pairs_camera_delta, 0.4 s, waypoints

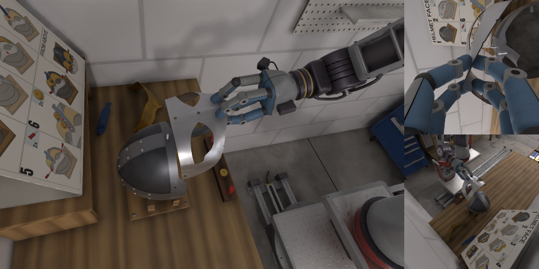R 35 -53 475, -96 29 -1, 13 47 88, 0, tips 19 -5 145, 18 6 146, -18 6 146, -18 -6 146. Base. Camera 702, 15 -53 -83

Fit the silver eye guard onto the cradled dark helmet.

position x=-17 y=+21 z=+38 rotation rx=-0.2 ry=-1.3 rz=+0.8 thumb thumb_x=-2 thumb_y=+31 thumb_z=-22 index index_x=+1 index_y=-46 index_z=-42 middle middle_x=+1 middle_y=-46 middle_z=-41 ring ring_x=+1 ring_y=+45 ring_z=-39 | base forward=+0 left=+0 turn_left=+0.0
